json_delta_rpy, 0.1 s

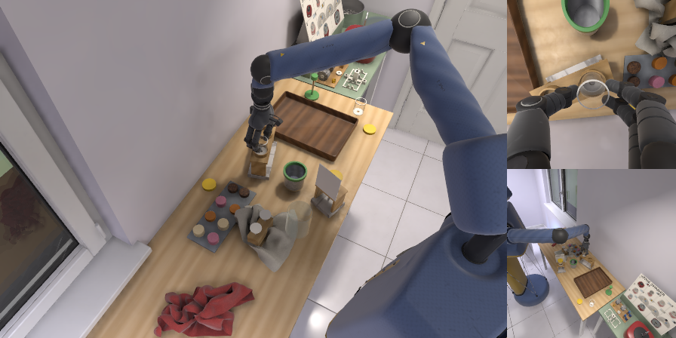R 842 -106 173, -2 2 -100, -31 95 3, 41, tips 0 -32 176, 15 33 178, -15 30 177. Base. Camera 27 481 1294, 51 -34 -79, -56 -83 0

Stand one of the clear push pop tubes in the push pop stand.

{"arm": {"position": {"x": -0.6, "y": 0.2, "z": -3.8}, "grip": 0.17}}
